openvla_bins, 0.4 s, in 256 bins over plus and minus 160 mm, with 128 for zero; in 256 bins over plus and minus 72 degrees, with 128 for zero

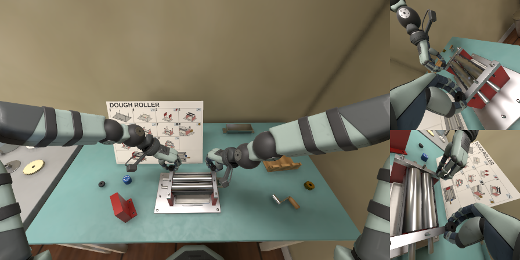R 73 147 563, 1 70 71, -64 -54 54, 17, tips 11 25 104, 21 54 105, 5 54 105, -9 35 48. L -94 147 562, 0 69 72, -100 1 -1, 17, tips 14 -25 104, 20 -55 105, 5 -54 105, -8 -35 48. Base. Camera 1481, 0 -70 -71

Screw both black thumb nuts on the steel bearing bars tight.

127 128 128 129 174 175 5 128 129 128 128 127 128 128 129 128 128 129 127 129 128 128 127 175 176 4 128 121 124 127 132 126 128 132 126 128 128 128 128 128 128
